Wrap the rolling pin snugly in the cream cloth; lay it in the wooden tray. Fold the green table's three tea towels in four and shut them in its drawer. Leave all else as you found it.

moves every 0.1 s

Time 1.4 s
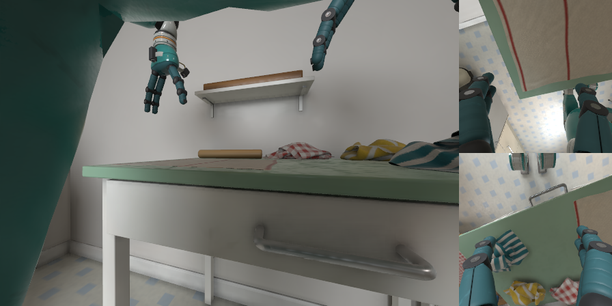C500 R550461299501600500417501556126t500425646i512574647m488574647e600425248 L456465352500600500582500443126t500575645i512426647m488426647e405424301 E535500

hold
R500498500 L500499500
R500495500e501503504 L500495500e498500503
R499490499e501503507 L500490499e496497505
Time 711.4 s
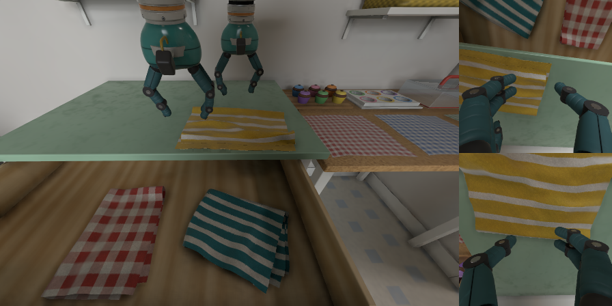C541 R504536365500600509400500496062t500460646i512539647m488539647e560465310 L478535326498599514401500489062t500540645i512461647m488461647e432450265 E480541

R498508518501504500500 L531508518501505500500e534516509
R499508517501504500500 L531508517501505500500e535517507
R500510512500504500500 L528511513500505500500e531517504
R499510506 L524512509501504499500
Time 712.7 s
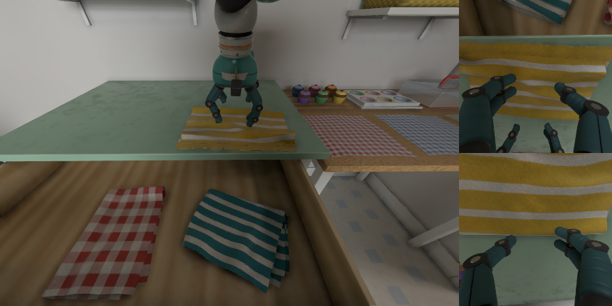C541 R503546372499600510400498504062t500460646i512539647m488539647e549473308 L502546337502599515400502503062t500540645i512461647m488461647e463469267 E480541

hold
R500501501
hold
hold
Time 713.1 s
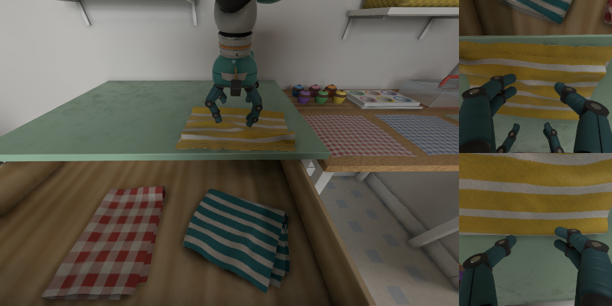C541 R503546373499600510400498504062t500460646i512539647m488539647e548473308 L502546337502599515400502503062t500540645i512461647m488461647e463469267 E480541

hold
R500504500500501500500 L502504499
R501509500 L504509499
R501511499500501500500 L504511499
R500510499500501500500 L504510499
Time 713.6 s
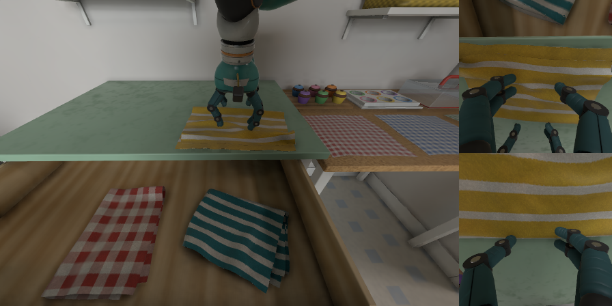C541 R504549372499600510400498505062t500460646i512539647m488539647e547475308 L503549337502599515400502503062t500540645i512461647m488461647e465471267 E480541

R500509500500501500500 L504510499501501500500
R501509500501502500500 L504510499
R500506500
R500502500500500500500 L501502500
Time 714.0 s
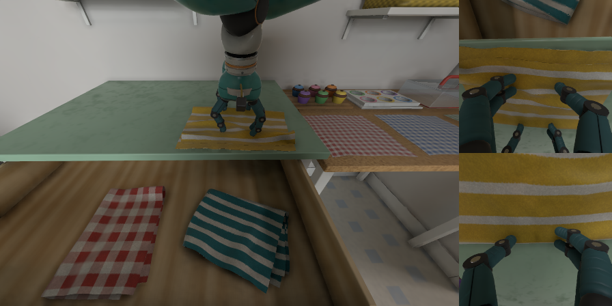C541 R504553372499599510400498507062t500460646i512539647m488539647e547477307 L505553336502599515400502504062t500540645i512461647m488461647e467474266 E480541

R500500500
hold
hold
hold
R500502500 L500502500
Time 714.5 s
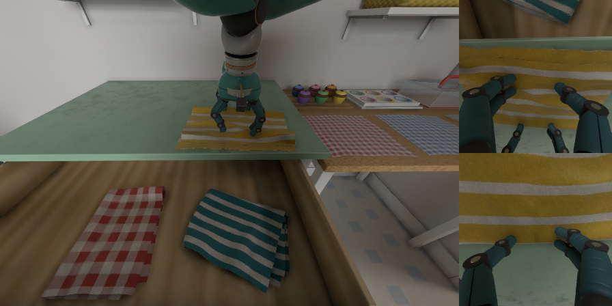C541 R504553372499599510400498507062t500460646i512539647m488539647e547477307 L505553337502599516400502504062t500540645i512461647m488461647e467474266 E480541

R500504500 L500504500
R500505500 L500505500
R500505500 L500505501
R500505500 L500505500
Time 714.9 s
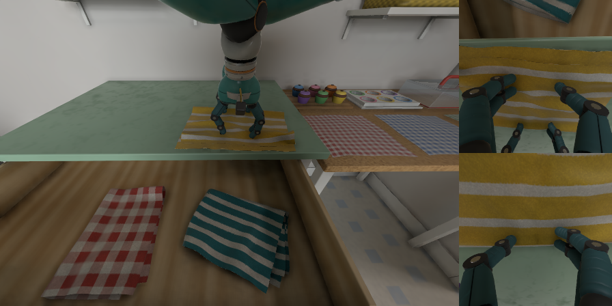C541 R504555372499599510400498507062t500460646i512539647m488539647e546479306 L505555337502599516400502504062t500540645i512461647m488461647e468475266 E480541

R500505500 L500505499
R500505501 L500505500
R500505501 L500505500
L500503500
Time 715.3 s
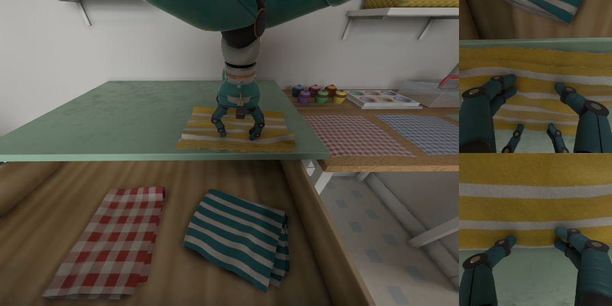C541 R504556373499599510400498507062t500460646i512539647m488539647e544480306 L505556337503599516400502503062t500540645i512461646m488461647e469477265 E480541

Rt500500499
hold
L500503500500500501500
hold
R501503500t500501500
L500502498499500501500
